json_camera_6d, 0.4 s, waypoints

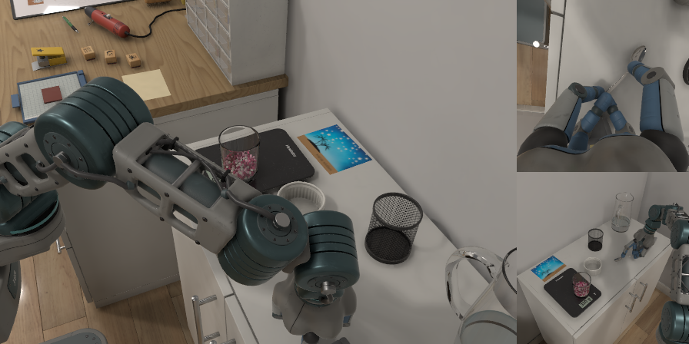R 78 228 762, 2 54 84, 99 10 -9, 0, tips 0 -9 157, 68 0 162, 0 9 157, 8 0 141. Camera 709, 1 -73 -68
{"arm": {"position": [0.078, 0.228, 0.762], "rotation": [0.131, -0.833, 0.537, 0.991, 0.097, -0.091], "gripper": 0.000, "thumb": [0.000, -0.009, 0.157], "index": [0.068, 0.000, 0.162], "middle": [0.000, 0.009, 0.157], "ring": [0.008, 0.000, 0.141]}}

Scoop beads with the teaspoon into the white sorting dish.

{"arm": {"position": [0.078, 0.227, 0.760], "rotation": [0.132, -0.826, 0.548, 0.991, 0.098, -0.091], "gripper": 0.000, "thumb": [0.000, -0.005, 0.155], "index": [0.066, 0.000, 0.163], "middle": [0.000, 0.004, 0.154], "ring": [0.005, 0.000, 0.144]}}
